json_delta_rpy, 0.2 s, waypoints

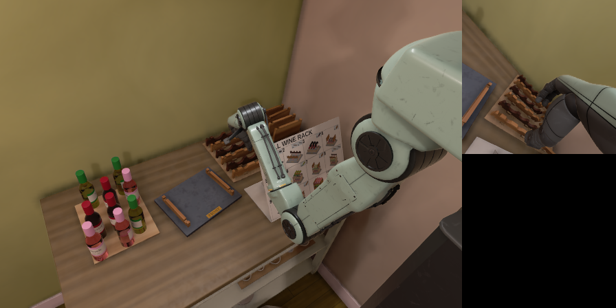R 618 -24 236, 2 -36 -93, 100 3 1, 70, tips 20 11 149, 30 98 150, 8 101 150, -13 48 80. Base. Camera -141 429 1012, 63 -34 -70, -42 -91 6

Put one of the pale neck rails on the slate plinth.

{"arm": {"position": {"x": 13.3, "y": -12.5, "z": -40.9}, "rotation": {"roll": -8.5, "pitch": -0.8, "yaw": 1.1}, "grip": 0.45, "thumb": {"thumb_x": 0.0, "thumb_y": 10.0, "thumb_z": 0.0}, "index": {"index_x": 0.0, "index_y": -11.0, "index_z": 0.0}, "middle": {"middle_x": 0.0, "middle_y": -11.0, "middle_z": 0.0}, "ring": {"ring_x": 0.0, "ring_y": -0.2, "ring_z": 0.0}}, "base": {"forward": -0.1, "left": 0.0, "turn_left": 0.0}}
